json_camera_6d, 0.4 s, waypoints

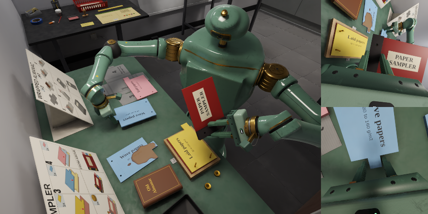R -235 54 952, 22 57 79, 43 67 -60, 44. L 189 79 680, -72 12 68, -34 -92 -19, 31. Base. Camera 773, 0 -68 -74
{"right": {"position": [-0.235, 0.054, 0.952], "rotation": [0.876, -0.474, 0.093, 0.428, 0.672, -0.604], "gripper": 0.044}, "left": {"position": [0.189, 0.079, 0.680], "rotation": [-0.607, 0.365, -0.706, -0.337, -0.923, -0.188], "gripper": 0.031}, "base": [0.000, 0.000, 0.000]}

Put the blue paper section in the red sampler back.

{"right": {"position": [-0.234, 0.053, 0.953], "rotation": [0.875, -0.474, 0.092, 0.428, 0.672, -0.604], "gripper": 0.000}, "left": {"position": [0.189, 0.079, 0.680], "rotation": [-0.607, 0.366, -0.706, -0.337, -0.923, -0.188], "gripper": 0.000}, "base": [0.000, 0.000, 0.000]}
